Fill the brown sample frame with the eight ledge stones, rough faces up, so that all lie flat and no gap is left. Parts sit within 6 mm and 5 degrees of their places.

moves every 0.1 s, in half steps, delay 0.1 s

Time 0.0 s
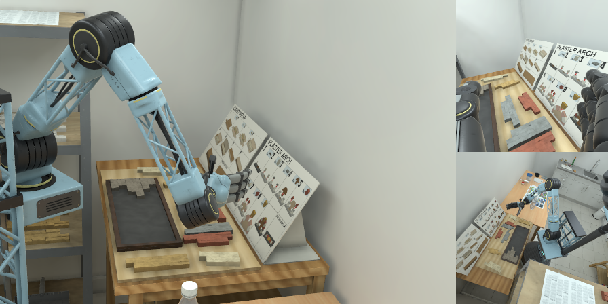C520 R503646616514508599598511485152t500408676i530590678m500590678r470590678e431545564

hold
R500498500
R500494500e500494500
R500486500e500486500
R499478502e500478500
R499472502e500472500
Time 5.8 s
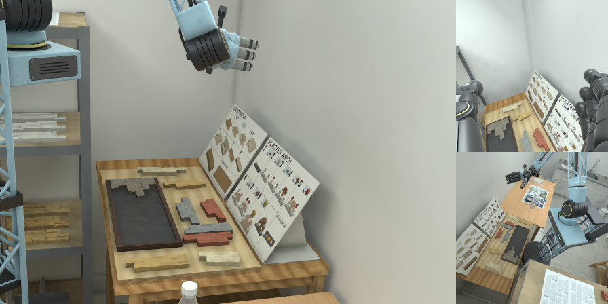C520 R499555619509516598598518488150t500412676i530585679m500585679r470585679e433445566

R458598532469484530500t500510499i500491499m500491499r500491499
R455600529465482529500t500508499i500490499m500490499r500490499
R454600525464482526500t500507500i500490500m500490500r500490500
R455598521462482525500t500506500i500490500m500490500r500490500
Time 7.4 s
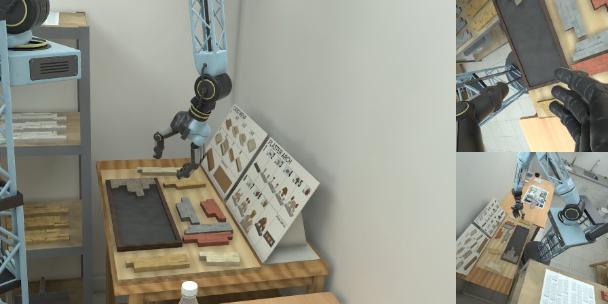C520 R471644626464592516591539484065t500453676i530541678m500541678r470541678e468467619

R526590557488474454500t500502500i500499500m500499500r500499500e521544553
R527580572497472451500t500502500e524548525
R524568580499472451500t500501500e525550521
R520556587497472451500e524554537
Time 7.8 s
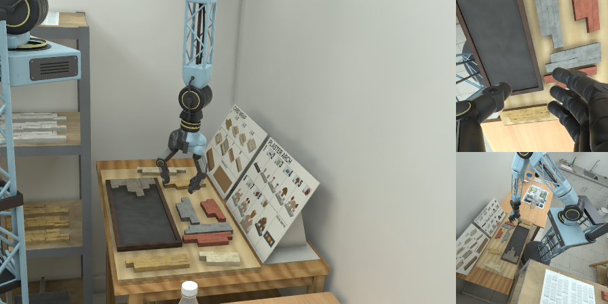C520 R477663638492600505600508500060t500456676i530539678m500539678r470539678e473477630

R516546598499470451500i500501500m500501500r500501500e520558555
R507542599500470456500t500501500
R500548597501476479500
R490558589496484507500
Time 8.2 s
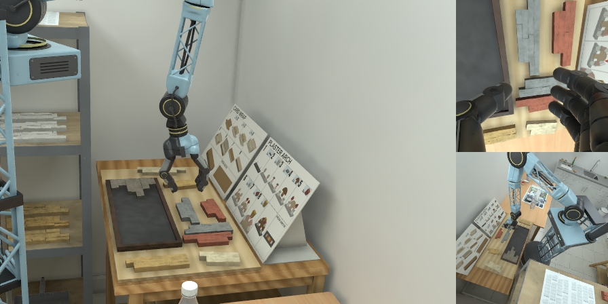C520 R480673658521598505595478521060t500457676i530540678m500540678r470540678e477489641

R485560577491492527500
R479556563491496535500
R486534537494500525500
R496512513496500511500
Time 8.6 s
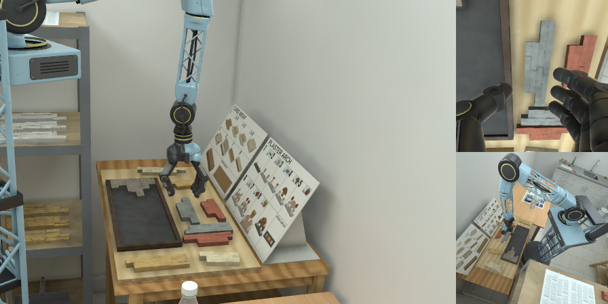C520 R476685673503600501596497527060t500457676i530540678m500540678r470540678e474499664

hold
hold
R510524503
R518548508500502500500
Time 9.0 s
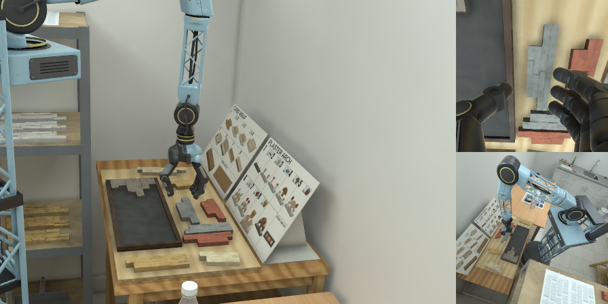C520 R477686674500600500596500527060t500457676i530540678m500540678r470540678e472501669

R520560509
R516554508
R510548503
R504540501t500502500i500498500m500498500r500498500
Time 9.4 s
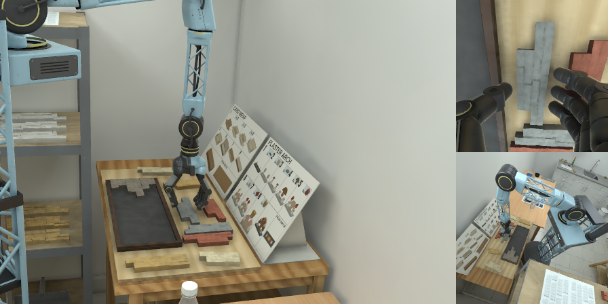C520 R480698675500600500597500526060t500457676i530540678m500540678r470540678e474512671

R500526500t500505500i500495500m500495500r500495500
hold
Rt500500501i500495500m500495500r500495500
Rt500505499i500498500m500498500r500498500
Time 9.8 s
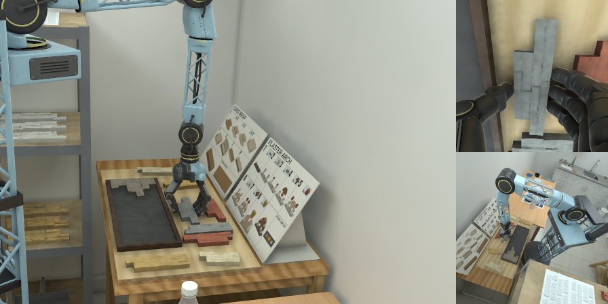C520 R481702675500600500597500526053t500460676i530536678m500536678r470536678e475517671

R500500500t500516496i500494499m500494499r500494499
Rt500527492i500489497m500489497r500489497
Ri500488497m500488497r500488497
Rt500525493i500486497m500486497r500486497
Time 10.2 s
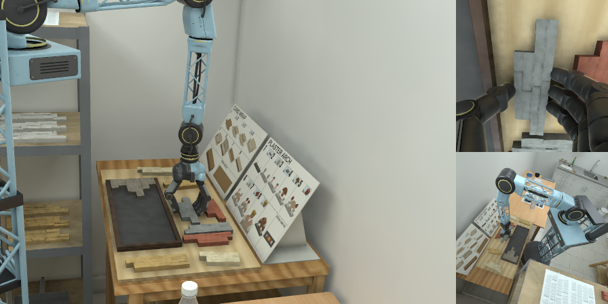C520 R481702675500600500597500526049t500463675i530535678m500535678r470535678e475517671

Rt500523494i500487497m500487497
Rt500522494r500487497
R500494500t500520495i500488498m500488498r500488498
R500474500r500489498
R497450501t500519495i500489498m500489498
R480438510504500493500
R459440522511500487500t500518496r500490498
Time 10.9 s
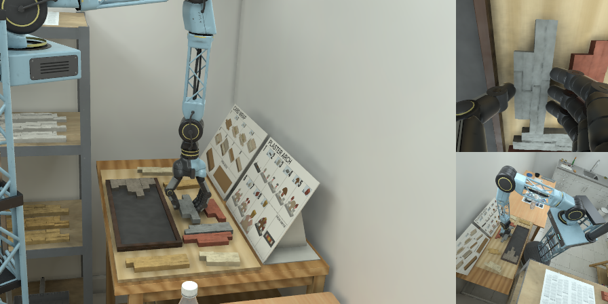C520 R480697675500600500597500526049t500463675i530535678m500535678r470535678e474512671

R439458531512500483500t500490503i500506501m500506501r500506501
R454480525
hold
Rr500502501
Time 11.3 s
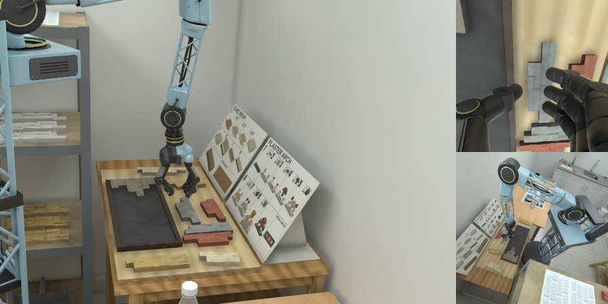C520 R471688680510599506596489525037t500470674i530531677m500531677r470531677e475505665

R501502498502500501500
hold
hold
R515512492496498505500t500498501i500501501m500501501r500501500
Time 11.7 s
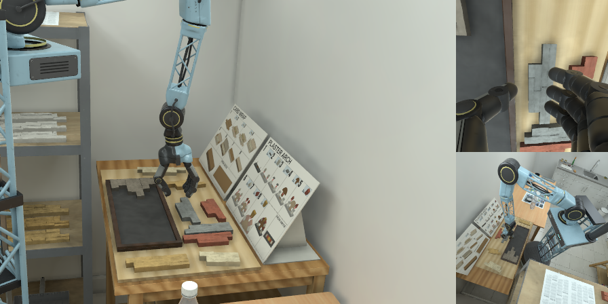C520 R471688681510599507596489525045t500465675i530533678m500533678r470533678e476505664

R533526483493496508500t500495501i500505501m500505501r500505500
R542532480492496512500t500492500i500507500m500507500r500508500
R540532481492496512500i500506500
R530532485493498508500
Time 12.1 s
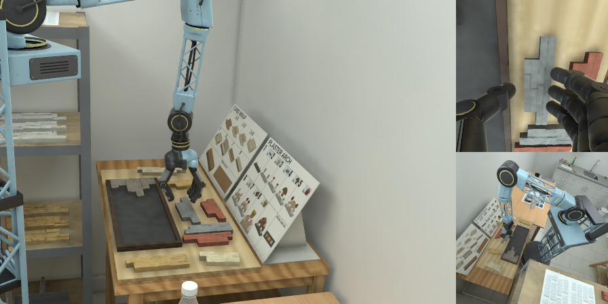C520 R476693678504600503596495528053t500461676i530537678m500537678r470537678e475508668

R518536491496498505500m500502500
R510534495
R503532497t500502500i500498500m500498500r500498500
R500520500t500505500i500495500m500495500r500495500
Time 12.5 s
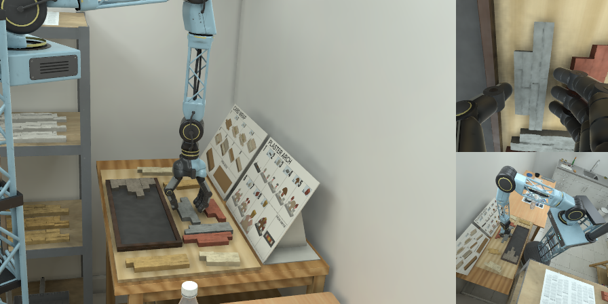C520 R481700676499600500596500529060t500457676i530540678m500541678r470541678e475515671

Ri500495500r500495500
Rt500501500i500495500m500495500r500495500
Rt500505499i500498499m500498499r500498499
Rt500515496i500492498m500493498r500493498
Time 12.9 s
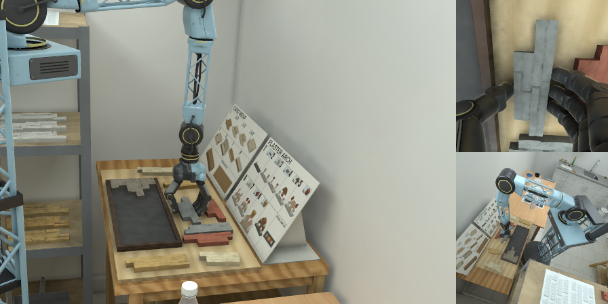C520 R481702676500600500596500529053t500460676i530536678m500536678r470536678e475518671

Rt500526492i500488497m500488497r500489497
Rt500527492i500486497m500487497r500487497
Ri500485497m500486497r500486497
R500500500t500525493
Rt500524493
R498496499t500523493i500486497m500487497r500487497
R498474499t500523494m500487498
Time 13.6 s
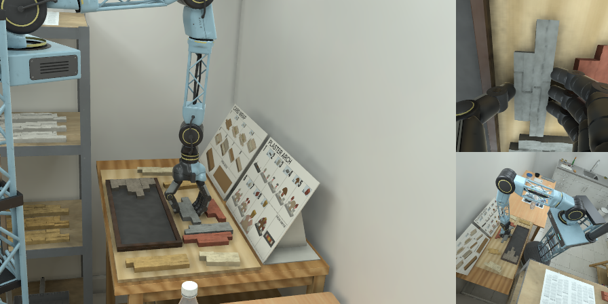C520 R481703676500600500596500529049t500463675i530535678m500535677r470535678e476518671

R497448501t500522494i500487497r500488498
R482436509504500493500
R462438521509500486500
R439456533510500482500t500521494m500488497
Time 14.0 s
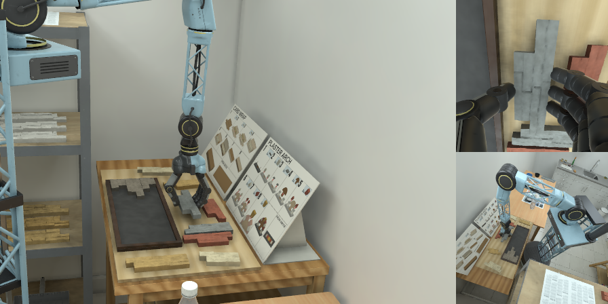C520 R479694677502600502596498529049t500463675i530535678m500535678r470535678e475509669

R422474544511502485500
R412492549508502496500t500521495i500488498
R417500549500500506500t500520495m500489498r500489498
R426506545492500518500
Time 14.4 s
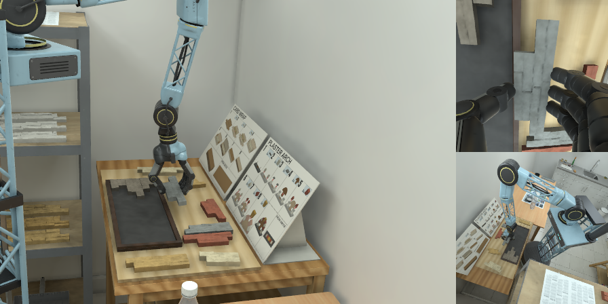C520 R465688685511599508595487528049t500463675i530535678m500535678r470535678e474505667

R438510541487500527500e445496598
R453516533485500527500e441506596
R467522525489502522500t500519495i500489497e447516586
R482516515494502513500m500490498r500490498e465514554
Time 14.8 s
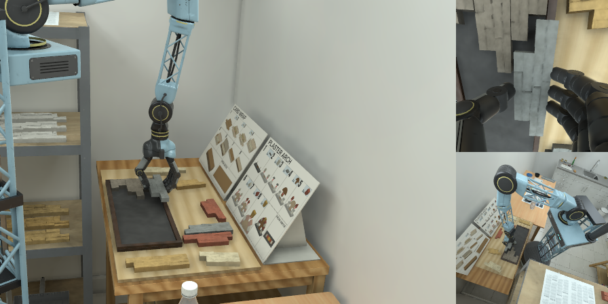C520 R451690693496600501596504528049t500463675i530535678m500535678r470535678e464506686

R495504503496500505500
hold
hold
R503510499
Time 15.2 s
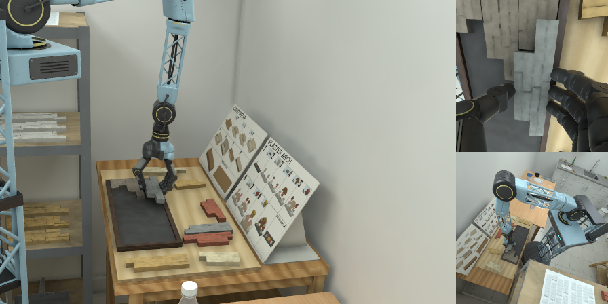C520 R448692695490599498596510527049t500462675i530535678m500535678r470535678e460508693

R505520497498498499500
R503524497
R502522501500500500500
R498512506
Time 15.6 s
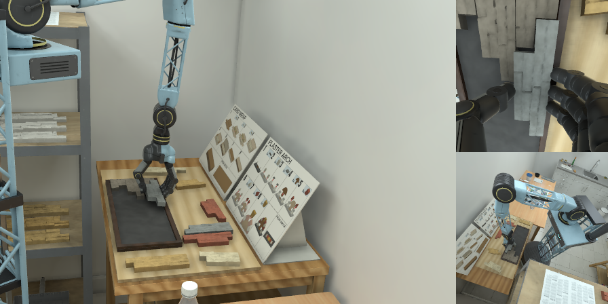C520 R449696694490599497595510528049t500462675i530535678m500535678r470535678e460511694

R496504507
R494500506
hold
hold
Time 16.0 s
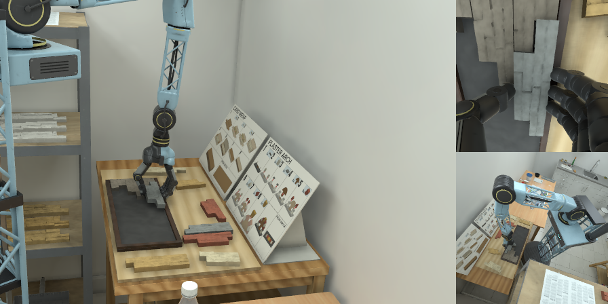C520 R449697695490599497596510527049t500462675i530535678m500535678r470535678e460513695

Rt500510498i500494499m500495499r500495499
Rt500501500i500499500m500500501r500499500
Rt500499500i500501500m500501500r500501500
hold
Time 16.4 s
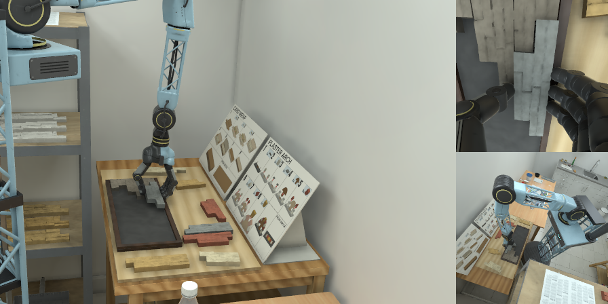C520 R448697695490599497596510527051t500461676i530536678m500536678r470536678e460513694

Rt500500499i500501500m500501500r500501500
Rt500499500i500501500m500502500r500501500
Rt500498500i500503500m500503500r500503500
Rm500504500r500504500
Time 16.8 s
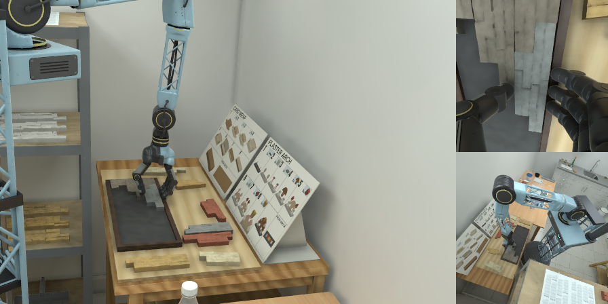C520 R448697696490599497596510528053t500460675i530537678m500537678r470537678e460513695

Rt500499500i500503500
Rm500503500r500503500
R503496499t500499500i500503500m500503500r500503500
R509476497504500495500t500496500i500506500m500506500r500507500
R519456494508500488500i500504500m500504500r500504500e528456448
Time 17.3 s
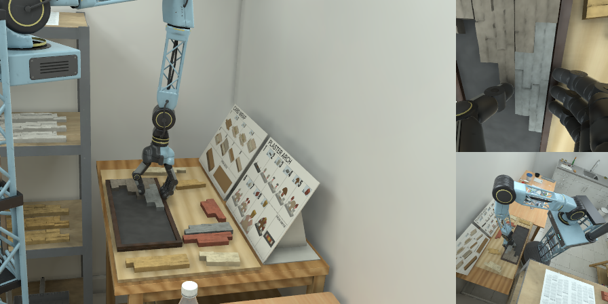C520 R448697696490599497596510528058t500459675i530540678m500540678r470540678e460513695

R536456487512500477500t500496500i500502500m500502500r500502500e544462424
R548472482514498469500r500499500e551486414
R560486484514498463500e545506428
R569490483511500461500e531514451
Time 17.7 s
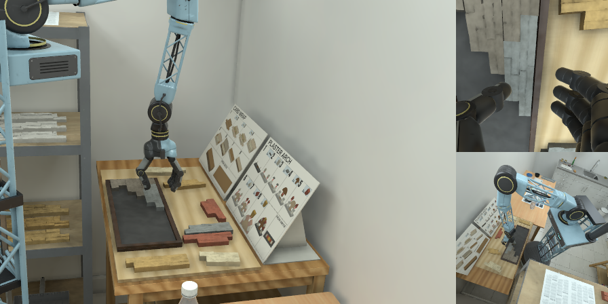C520 R456689693506600504596493528066t500455675i530544678m500544678r470544678e467506681

R584492481507500466500
R600496476502500475500
R612502472496498492500t500500501
R612508474492498510500
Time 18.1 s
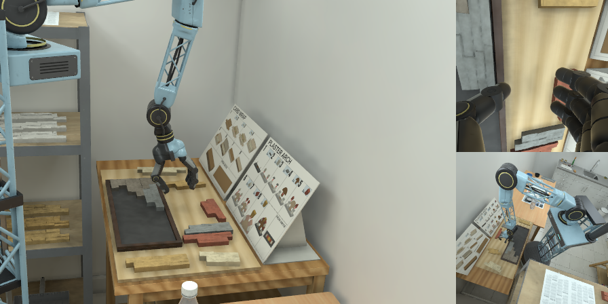C520 R473687689528596509591471528066t500455675i530544678m500544678r470543678e472508673

R600510478492498525500
R584512481494500532500
R572518486492500531500
R561528486491500529500
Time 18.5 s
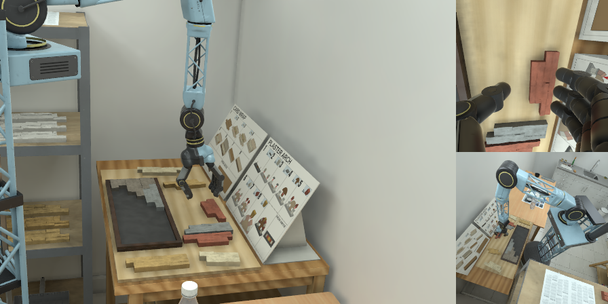C520 R494690684514599505594485530066t500454676i530544678m500544678r470543678e473507671

R540522494494500519500
R516510497
R503500497
hold
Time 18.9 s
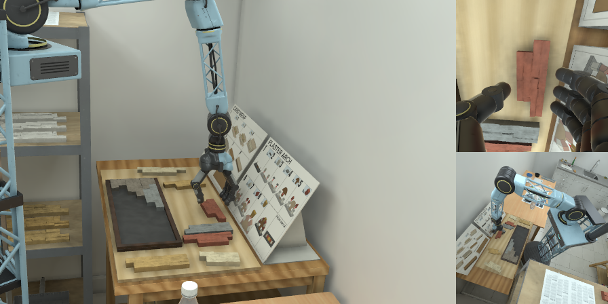C520 R503694682500600500595500530066t500455676i530544678m500544678r470543678e472513676

hold
R499514502
R498532499t500501500m500499500r500499500
R496542499t500504500i500496500m500496500r500496500
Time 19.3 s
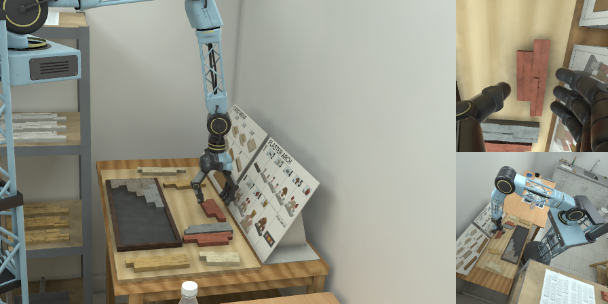C520 R503696682500600500595500530066t500455676i530544678m500544678r470543678e473516676

R500540500498500499500t500505500i500493500m500493500r500492500
R500528500t500505500i500490500m500495500r500495500
R500512500500500500500t500506500i500495500m500495500r500495500
Rt500506499i500496500m500495500r500496500
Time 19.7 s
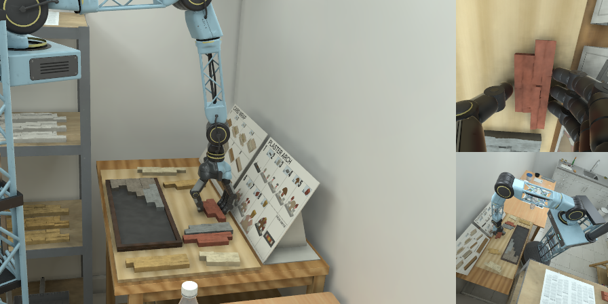C520 R503702682500600499595500531057t500458676i530538678m500538678r470537678e473522677

Rt500502499i500499500m500499500r500499500
R498502499t500512497i500494499m500496499r500494499
Rt500522494i500489498m500490498r500489498
Rt500527492i500486497m500487497r500485497
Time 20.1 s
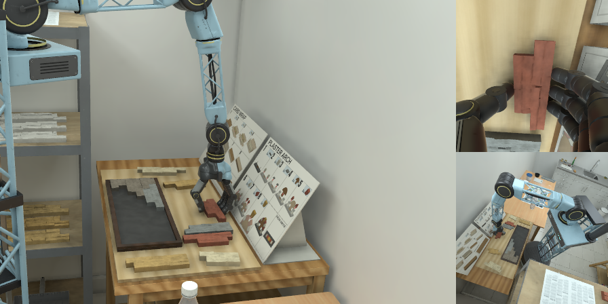C520 R503702682500600500595500531052t500461676i530536678m500536678r470536678e473521676

Rt500524493r500486497
Rt500522493i500485497r500485497
R498478499500498500500t500521494i500486497r500486497
R496444499500494500500t500520494m500488497
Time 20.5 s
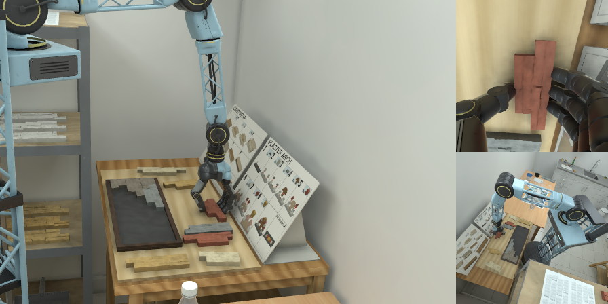C520 R502702682500600500595500531049t500464675i530536678m500536678r470536678e473521676

R485428493502474494500t500519495i500487498m500489498r500487498
R470438484504446487500i500488498
R461458479504428480500r500488497
R461472479503424478500t500518495m500490498
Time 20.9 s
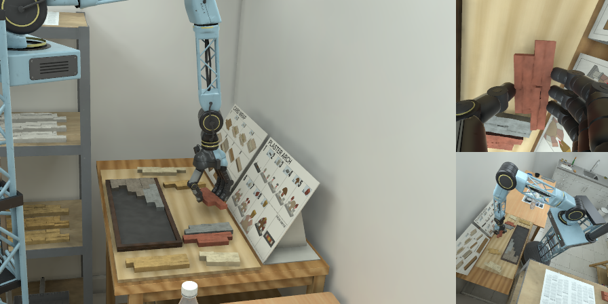C520 R498690680507600503584492554049t500463676i530536678m500536678r470536678e473509672

R458482482499424479500r500489497
R455486483495424477500t500517496i500489498
R458486482492424479500r500489498
R458490480489424482500e480498542
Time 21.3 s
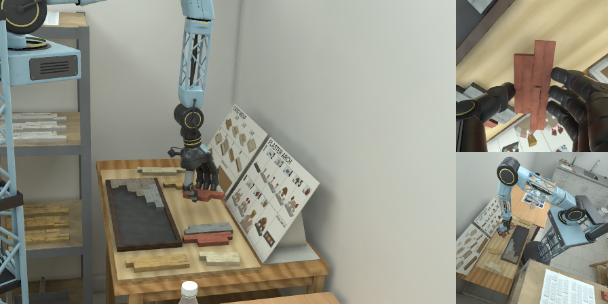C520 R490686676521597509539483590049t500463676i530535678m500536678r470535678e473503669

R461492479486426485500e471504556
R461496479483426486500e461512574
R460496481481424487500e455516580
R460498481478424489500e452520583
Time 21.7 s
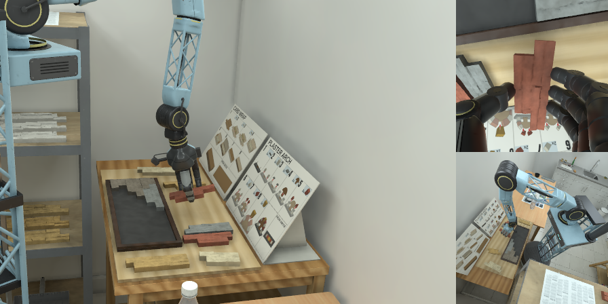C520 R482685672526596512484492598049t500463676i530535678m500535678r470535678e468504680

R461502479478426491500e447526586
R460504481478426495500t500517496i500490498m500491498r500490498e443530584
R462504481478426497500e440532581
R462504481478424497500e439536577
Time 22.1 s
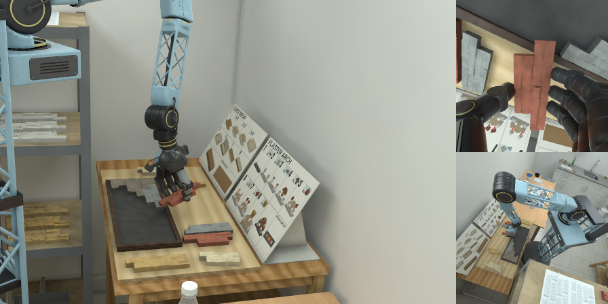C520 R473685668524596512434508575049t500463676i530535678m500535678r470535678e457508696

R461508479477424499500e442538569
R462510481479424501500e438542568
R462512481478426503500e438546562
R462514481479426506500
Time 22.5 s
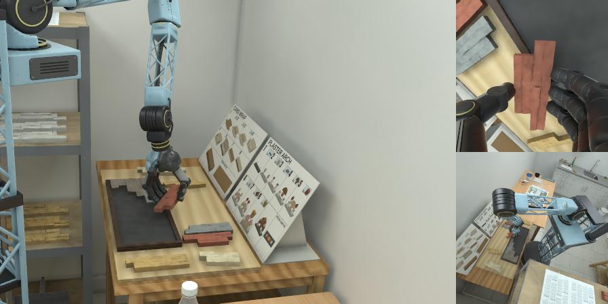C520 R465687664518598508405516526049t500463676i530535678m500535678r470535678e445516711

R466520482482430505500
R470526484485438506500
R480522489490458505500
R491510495
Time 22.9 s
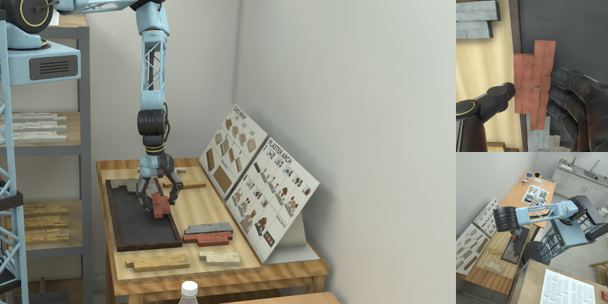C520 R458692660511599504404512476049t500463676i530535678m500535678r470535678e433527722

hold
R500498500
hold
R498506499
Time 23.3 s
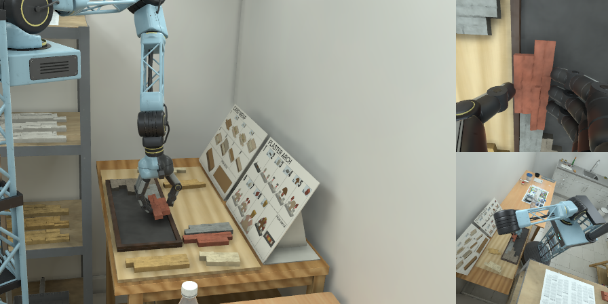C520 R457692660511599503404511473049t500463676i530535678m500535678r470535678e431530723

R493516496499500502500
R493522496
R497522497
R501520498
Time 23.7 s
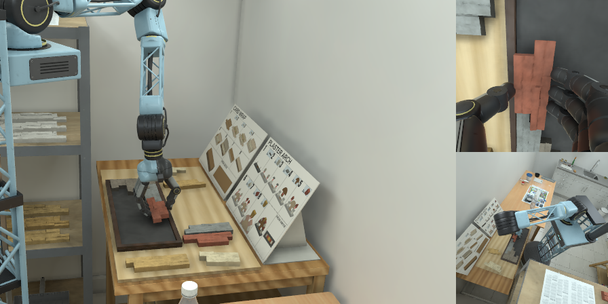C520 R456696659510599503404510473049t500463676i530535678m500535678r470535678e431532723

R500520500
R501514504
R501506509
R499500508
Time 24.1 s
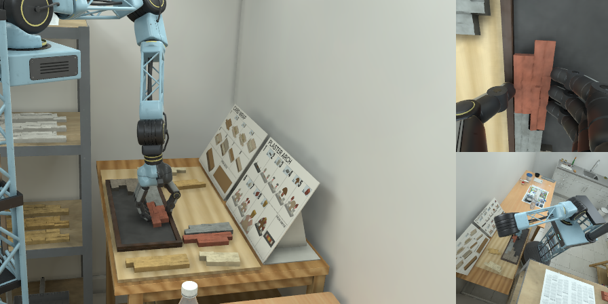C520 R456699660510599503404510473049t500463676i530535678m500535678r470535678e432536723

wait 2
R499498502t500515497m500492499r500491498
Rt500507498i500496499m500497499r500496499
Rt500500499i500501500m500501500r500501500
Rt500499500
Ri500501500m500501500r500501500
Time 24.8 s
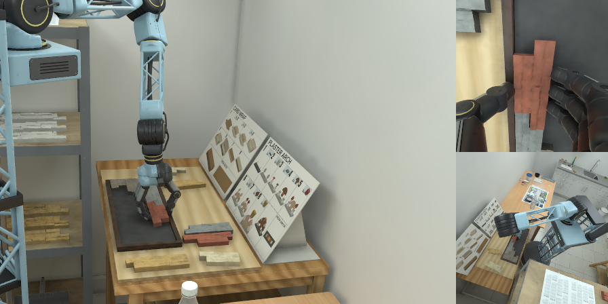C520 R456699661510599503404510473051t500461676i530536678m500536678r470536678e431536723

R502498501t500499500i500501500m500501500r500501500
R506498500t500499500i500502500m500502500r500502500
R510500501t500497500i500503500m500503500r500503500
R508500501t500498500m500502500
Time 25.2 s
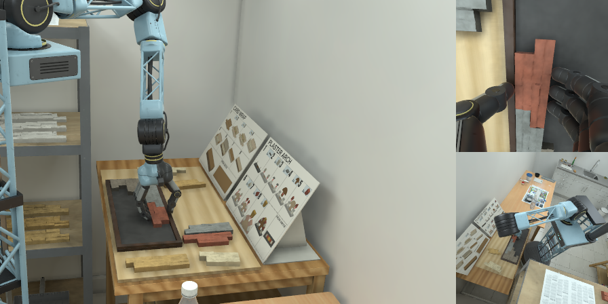C520 R457699661510599503404510473054t500460676i530538678m500538678r470538678e431536723

R504500501
Ri500501500
hold
R503496499t500498500i500502500m500501500r500501500
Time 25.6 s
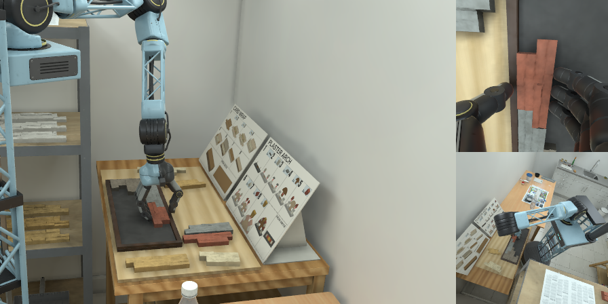C520 R458699661510599503404510473058t500459676i530540678m500540678r470540678e432535723

R506472494503506499500t500496500i500503500m500504500r500504500
R514448482504516495500m500504500r500504500
R536448455506536487500
R557464430508556482500m500501500r500501500
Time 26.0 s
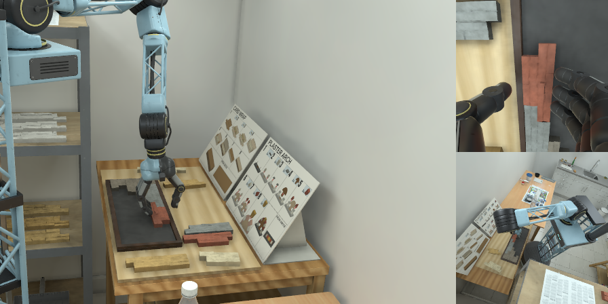C520 R460692659513599504403513481065t500456676i530543678m500543678r470544678e433530722

R572480416509568480500
R575486413509570480500r500499500e578490435
R575490413506572483500
R575494413504572489500
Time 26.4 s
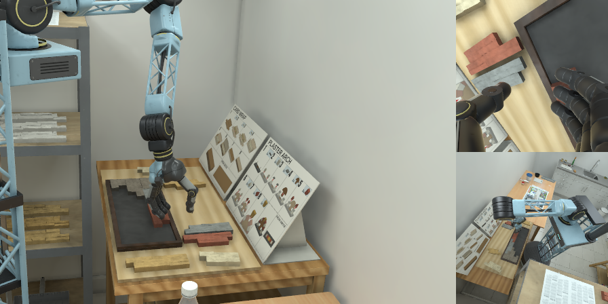C520 R477687639529596498411528536066t500455676i530543678m500544678r470544678e451526707

R574498415506570496500e567484425
R573498419509566499500e553494435
R565500429510558503500e553490427
R555504440510550508500e563474403
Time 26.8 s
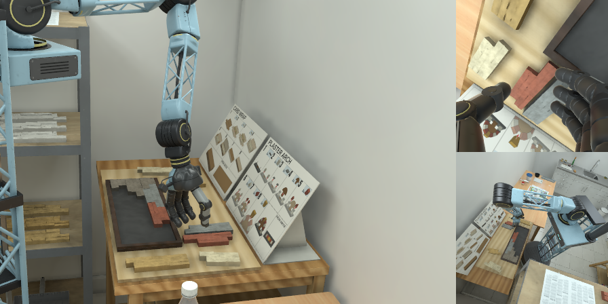C520 R490687623528596491435526571066t500455676i530543678m500544678r470544678e462524695

R550506443511546512500e568462383
R543506451513540513500e560466381
R536504461511530510500e550468386
R527506469511524510500e544468380
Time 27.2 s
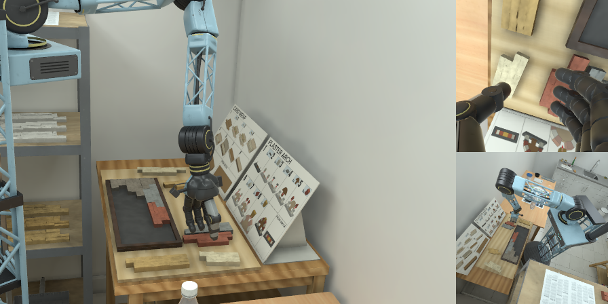C520 R500689612517598492459515590066t500455676i530543678m500544678r470544678e475518673

R526506471511524510500e539470376
R527508469511524510500e533476374
R528506471511524510500e525488390
R523510474507522511500e517502423
